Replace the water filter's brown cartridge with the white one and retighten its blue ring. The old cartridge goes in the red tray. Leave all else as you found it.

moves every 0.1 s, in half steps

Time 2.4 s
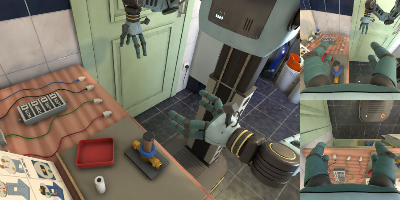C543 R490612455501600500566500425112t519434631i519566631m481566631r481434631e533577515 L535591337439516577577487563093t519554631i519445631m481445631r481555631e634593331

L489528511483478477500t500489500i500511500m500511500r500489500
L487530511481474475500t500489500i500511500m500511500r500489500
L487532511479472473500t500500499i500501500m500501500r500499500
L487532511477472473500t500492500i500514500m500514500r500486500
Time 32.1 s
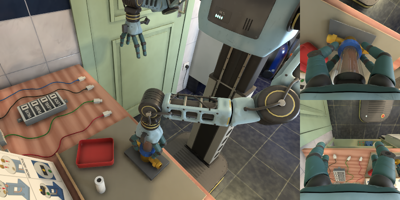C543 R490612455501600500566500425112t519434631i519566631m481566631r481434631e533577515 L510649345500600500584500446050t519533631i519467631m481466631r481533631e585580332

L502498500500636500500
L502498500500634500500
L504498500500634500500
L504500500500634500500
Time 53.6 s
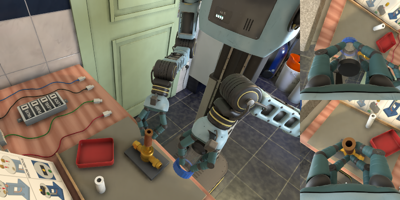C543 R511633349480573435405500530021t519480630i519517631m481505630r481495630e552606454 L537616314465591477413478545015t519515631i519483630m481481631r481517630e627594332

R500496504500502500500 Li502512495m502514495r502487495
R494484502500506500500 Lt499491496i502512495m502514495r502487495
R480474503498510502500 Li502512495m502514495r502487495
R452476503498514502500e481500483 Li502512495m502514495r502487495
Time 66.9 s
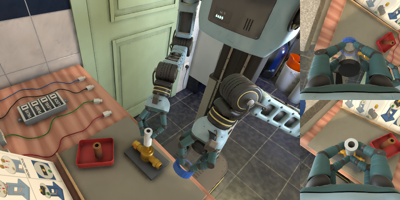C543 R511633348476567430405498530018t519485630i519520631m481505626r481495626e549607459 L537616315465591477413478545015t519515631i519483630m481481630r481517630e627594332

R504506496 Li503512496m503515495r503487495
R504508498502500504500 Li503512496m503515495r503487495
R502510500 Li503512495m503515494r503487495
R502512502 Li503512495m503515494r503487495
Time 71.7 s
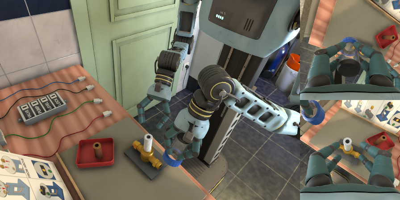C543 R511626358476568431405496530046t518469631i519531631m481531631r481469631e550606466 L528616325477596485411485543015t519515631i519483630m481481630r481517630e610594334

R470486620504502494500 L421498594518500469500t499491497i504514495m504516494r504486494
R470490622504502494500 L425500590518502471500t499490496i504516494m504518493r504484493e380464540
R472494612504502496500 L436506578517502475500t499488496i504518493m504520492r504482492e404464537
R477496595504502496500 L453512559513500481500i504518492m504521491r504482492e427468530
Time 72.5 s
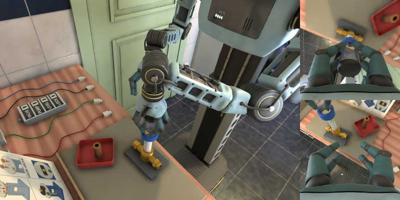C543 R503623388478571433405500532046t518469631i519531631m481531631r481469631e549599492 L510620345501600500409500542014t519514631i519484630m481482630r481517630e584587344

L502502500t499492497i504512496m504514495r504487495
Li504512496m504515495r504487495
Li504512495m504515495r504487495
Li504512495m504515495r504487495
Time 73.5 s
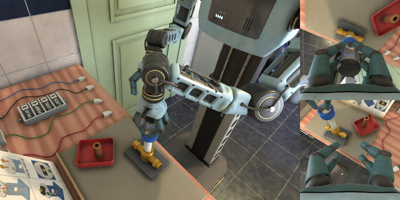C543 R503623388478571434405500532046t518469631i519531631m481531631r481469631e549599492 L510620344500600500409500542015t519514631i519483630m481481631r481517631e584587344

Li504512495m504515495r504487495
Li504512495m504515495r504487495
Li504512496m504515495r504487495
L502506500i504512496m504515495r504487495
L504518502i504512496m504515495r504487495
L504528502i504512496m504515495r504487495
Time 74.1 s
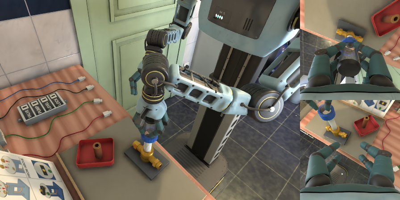C543 R503623388478571434405500532046t518469631i519531631m481531631r481469631e549599492 L510622345500600500409500542015t519514631i519483630m481481631r481517631e584587344

L502532502i504512496m504515495r504487495
L502536500i504513495m504515495r504487495
L502540500i504513495m504515495r504487495
L502542500i504512495m504515495r504487495
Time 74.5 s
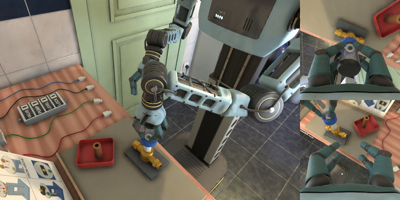C543 R503623388478571434405500532046t518469631i519531631m481531631r481469631e549599492 L510628345500600500409500542015t519514631i519483630m481481631r481517631e585589345

L504542502i504512495m504515494r504487495
L502542502i504513495m504516494r504487495
L504542502i504512496m504515495r504487495
L502538500i504513495m504515494r504487494
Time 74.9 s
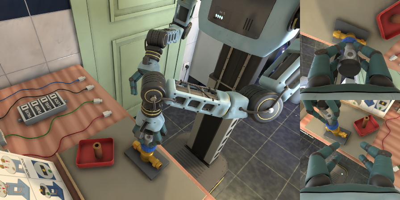C543 R503623388478571434405500532046t518469631i519531631m481531631r481469631e549599492 L510636345500600500409500542015t519514631i519483630m481481631r481517631e586590346

L502534500i504513495m504516494r504486494
L502528500i504512496m504515495r504487495
L504522500i504512495m504515495r504487495
L502518500i504512495m504515495r504487495
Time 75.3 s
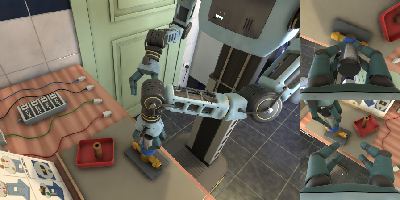C543 R503623388478571434405500532046t518469631i519531631m481531631r481469631e549599492 L510641345500600500409500542015t519514631i519483630m481481631r481517630e587591347

L502518500i504512495m504515495r504487495
L502514502i504512496m504515495r504487496
Li504512496m504515495r504487496
Li504512496m504515495r504487496
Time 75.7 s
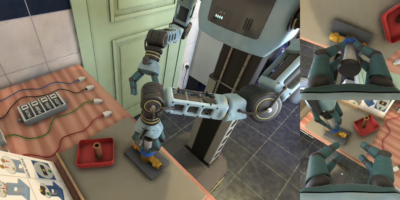C543 R503623388478571434405500532046t518469631i519531631m481531631r481469631e549599492 L510644345500600500409500542015t519515631i519483630m481481631r481517631e587591348

R504498500 L504500500t499491496i504514495m504516494r504486494
Lt499489496i504516494m504518493r504484493
Lt499488495i504517493m504520492r504482492
Lt499492497i503511495m503513495r503488495
Lt500498499i501503499m501503499r501497499
Lt500502500i500498500m500498500r500502500
Lt500503500i500496500m500496500r500503500
Lt500508500i500493500m500493500r500506500
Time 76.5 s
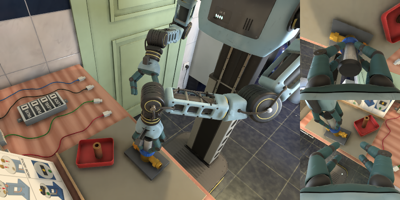C543 R504623388478571434405500532046t518469631i519531631m481531631r481469631e550599492 L510644345500600500409500542020t519518631i519481630m481479630r481520631e587591348

Lt500521499i500480500m500480500r500518500
Lt499520500i500484501m500485501r500519500
Lt500510500i500490501m500492500r500510500
L502500500500498500500t500501500m500499500
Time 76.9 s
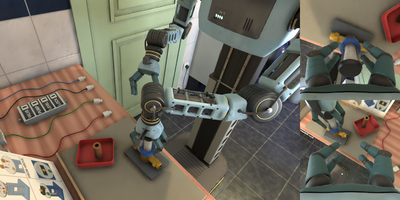C543 R504623388478571434405500532046t518469631i519531631m481531631r481469631e549599492 L511644345500600500409500542055t519536631i519466631m481465631r481536631e587591348

L502506500500494500500r500499500
L502512500500488500500
L502520502500482500500
L502522502500478500500
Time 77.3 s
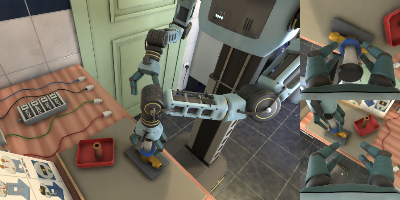C543 R504623388478571434405500532046t518469631i519531631m481531631r481469631e549599492 L511646345500600500406500535054t519535631i519465631m481465631r481535631e587592349

L502520500500480502500
L502516500500484502500
hold
hold
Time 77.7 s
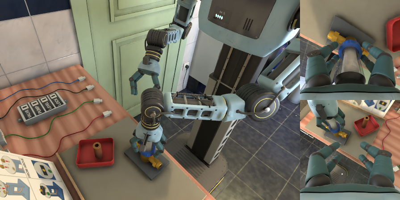C543 R504623388478571434405500532046t518469631i519531631m481531631r481469631e549599492 L511649345500600500404500527054t519535631i519465631m481465631r481535631e587592350

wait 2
Lt500495500i500505500m500505500r500495500
L502498500500504500500
L502500500500518500500t500495500i500505500m500505500r500495500
L502500500500538500500t500495500i500506500m500505500r500495500e499492484
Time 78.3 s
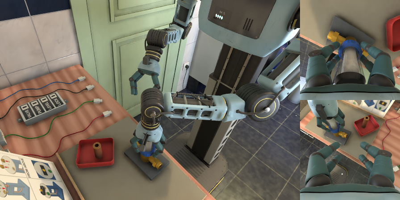C543 R504623388478571434405500532046t518469631i519531631m481531631r481469631e549599492 L510649345500600500405500530045t519531631i519469631m481469631r481531631e587592350

L502500500500562500500t500495500i500505500m500505500r500499500
L502500500500586500500t500499500i500502500m500501500r500499500
L502500500500608500500t500496499i500508498m500508498r500492498
L502500500500622500500t500492498i500514496m500514497r500485497
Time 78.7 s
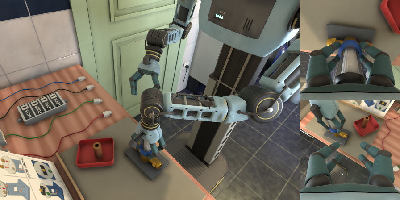C543 R504623388478571434405500532046t518469631i519531631m481531631r481469631e549599492 L510649345500600500428500569042t519529631i519471632m481470631r481530631e587590346

L502500500500630502500t500489497i500518495m500518496r500482496
L504500500500634502500m500517496e498482466
L504498500500636500500
L504498500500636500500t499490498
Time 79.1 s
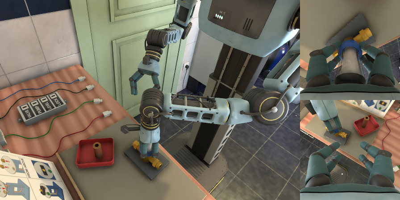C543 R504623388478571434405500532046t518469631i519531631m481531631r481469631e549599492 L510649345500600500498500600039t519528630i519472631m481472631r481529631e587587341

L504500500500636500500
L504500500500636500500
L504498500500636500500
L504498500500636500500
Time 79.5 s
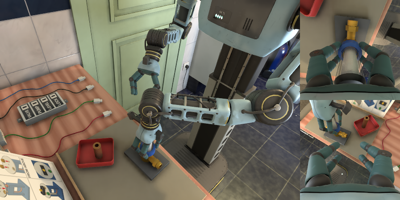C543 R504623388478571434405500532046t518469631i519531631m481531631r481469631e550599492 L510649345500600500571500570039t519528630i519472631m481472631r481529631e586584337

L504498498500636500500e493476476
L504498498500636500500
L504498498500636500500
L504498498500636500500
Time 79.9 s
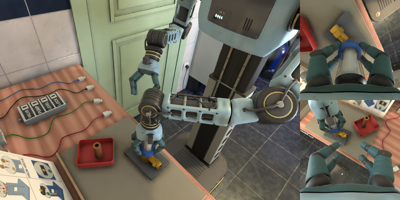C543 R504623388478571434405500532046t518469631i519531631m481531631r481469631e550599492 L510649345500600500600500496039t519528631i519472631m481472631r481529631e585581334

L502498498500636500500
L502498498500636500500
L502498498500636500500
L502498498500636500500
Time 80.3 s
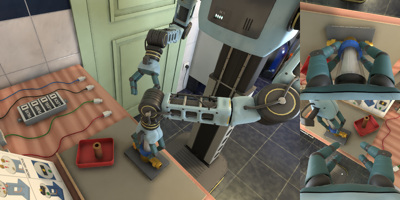C543 R504623388478571434405500532046t518469631i519531631m481531631r481469631e549599492 L510650345500600500566500425039t519528631i519472631m481472631r481529631e584578331

L502498498500636500500e491478486
L502498498500636500500
L502498498500638500500
L502498500500638500500
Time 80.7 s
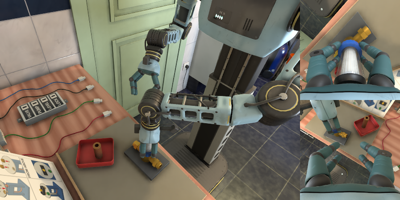C543 R504623388478571434405500532046t518469631i519531631m481531631r481469631e549599492 L511650345500600500491500400039t519528631i519472631m481471631r481529631e583575329

L502498500500636502500
L502498500500636502500
L502498500500636500500
L502498500500634500500e490480497
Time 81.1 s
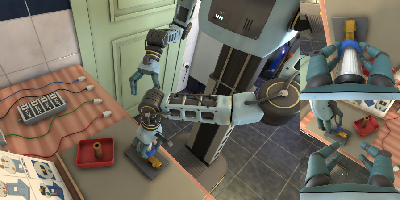C543 R504623388478571434405500532046t518469631i519531631m481531631r481469631e549599492 L511650345500600500421500438039t519528631i519472631m481472631r481529631e582572328

L502498500500616500500
L502498500500592502500
L502498500500558502500
hold
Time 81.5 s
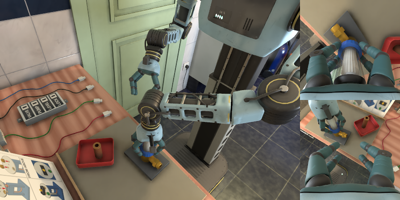C543 R504623388478571434405500532046t518469631i519531631m481531631r481469631e550599492 L510650345500600501400500492039t519528631i519472631m481472631r481529631e581570327

hold
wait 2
Lt500493498i500512497m500513497r500488497
L502498502498498500500t500498499i500504499m500504499r500496499
Lt500501500i500499500m500499500r500501500
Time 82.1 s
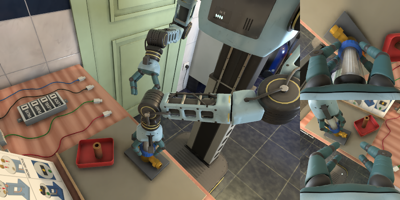C543 R504623388478571434405500532046t518469631i519531631m481531631r481469631e550599492 L510650345500600500400500496040t519528630i519472631m481471631r481529631e581570328

L502498500500496500500t500503500i500497500m500497500r500503500
L502498500500482500500t500504500i500496500m500496500r500504500
L502498500500464500500
L502500502500438500500r500502500
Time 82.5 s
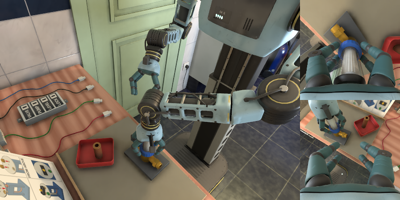C543 R504623388478571434405500532046t518469631i519531631m481531631r481469631e550599492 L510650345500600500401500487048t519532630i519468631m481467631r481533631e581570328

L502500502500416500500i500498500
L502500500500394500500
L502498500500378500500t500501501e504510504
L502498500500370500500
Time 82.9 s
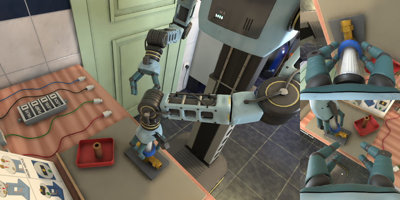C543 R504623388478571434405500532046t518469631i519531631m481531631r481469631e550599492 L510650345500600500424500435050t519533631i519467631m481467631r481533631e582572328

L504498500500366500500
L502498500500366500500
L502498500500366500500
L502500502500366500500e504514508
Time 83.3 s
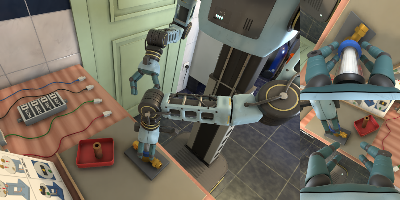C543 R504623388478571434405500532046t518469631i519531631m481531631r481469631e549599492 L510649345500600500494500400051t519534631i519467631m481467631r481533631e583575330

L502500502500366500500
L502498502500366500500
L502498500500366500500
L502498500500364500500
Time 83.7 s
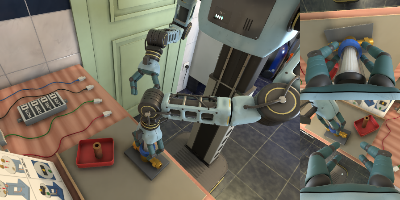C543 R504623388478572434405500532046t518469631i519531631m481531631r481469631e549599492 L510649345500600500568500426051t519534631i519467631m481467631r481533631e584578331

L502500500500364500500
L502500502500366500500e507516514
L502498500500366500500
L502498500500366502500
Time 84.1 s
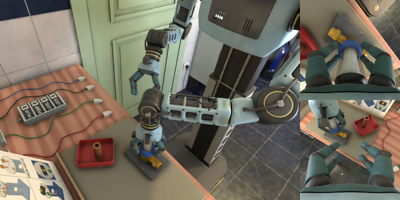C543 R504623388478571434405500532046t518469631i519531631m481531631r481469631e549599492 L510649345500600500600500498051t519534631i519467631m481467631r481533631e585581334

L504498500500366502500
L504500500500366500500
L502500500500366500500e503516518
L502498500500364500500
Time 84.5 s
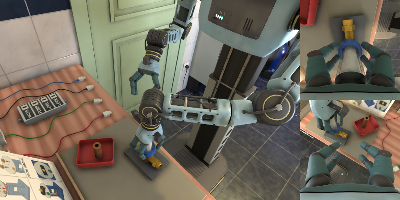C543 R504623388478571434405500532046t518469631i519531631m481531631r481469631e549599492 L511649345500600500571500570051t519534631i519467631m481467631r481533631e586584337

L502498502500364500500
L502498502500366500500
L502500502500366500500
L502500500500366500500e501516524
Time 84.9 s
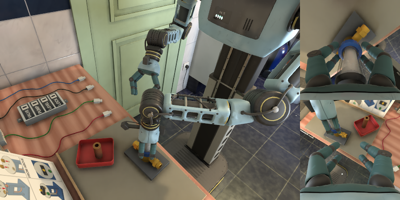C543 R504623388478571434405500532046t518469631i519531631m481531631r481469631e549599492 L510649345500600501498499600051t519534631i519467631m481467631r481533631e587588341

L502498500500366500500
L502498500500366500500
L502498500500368500500
L502498500498386498500
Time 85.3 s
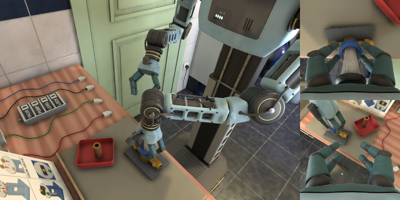C543 R504623388478572434405500532046t518469631i519531631m481531631r481469631e549599492 L510649345499600501427499568051t519534631i519467631m481467631r481533631e587590346

L504500502498410498500
L502500502498444500500
L504500500500472500500
L502498500
